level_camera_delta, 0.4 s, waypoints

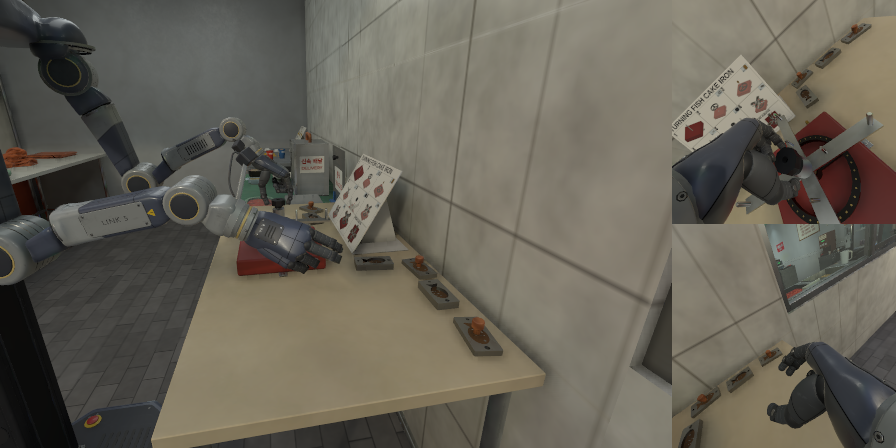R -25 244 572, 55 57 61, 74 0 -67, 51, tips 15 14 124, 24 79 125, 6 79 125, -10 41 66, -21 39 60. L -175 263 981, 1 100 -2, -100 1 -10, 31, tips 15 -15 124, 15 -79 125, 7 -43 74, -10 -40 66, -21 -39 59. Base. Camera 443, 0 33 95, 100 0 0

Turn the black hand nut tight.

R500500500500499500501t500500500i500500500m500500500r500500500l499499500 L502500500500399502501t500500500i500501500m500499499r500500500l500500500 B500500500
